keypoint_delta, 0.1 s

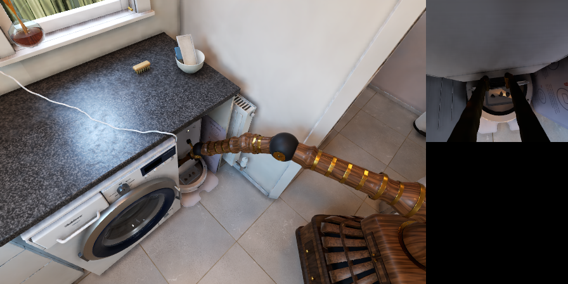R -73 1478 908, -32 89 33, 72 0 69, 50. Camera 1712, 7 81 59, 100 -9 0

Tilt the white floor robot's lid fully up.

R500500502500498505493498498
